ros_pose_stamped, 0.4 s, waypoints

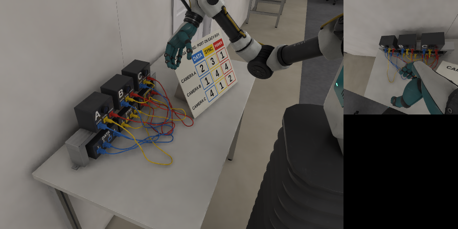R 512 -251 323, -28 76 -59, 83 -12 -55, 68, tips 15 5 124, 21 88 125, 4 88 125, -13 88 122, -27 87 110. Base. Camera 324 546 722, 20 -76 -62, -96 -26 1
pose: {position: {x: 0.5117, y: -0.2508, z: 0.3226}, orientation: {x: -0.741, y: -0.495, z: -0.104, w: 0.441}}
gripper: {position: 0.0677}
thumb: {thumb_x: 0.0148, thumb_y: 0.0051, thumb_z: 0.1240}
index: {index_x: 0.0210, index_y: 0.0877, index_z: 0.1253}
middle: {middle_x: 0.0041, middle_y: 0.0880, middle_z: 0.1251}
ring: {ring_x: -0.0130, ring_y: 0.0882, ring_z: 0.1218}
little: {little_x: -0.0267, little_y: 0.0866, little_z: 0.1099}
base: {forward: 0.0000, left: 0.0000, turn_left: 0.000}

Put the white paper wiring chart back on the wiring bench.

finished: true
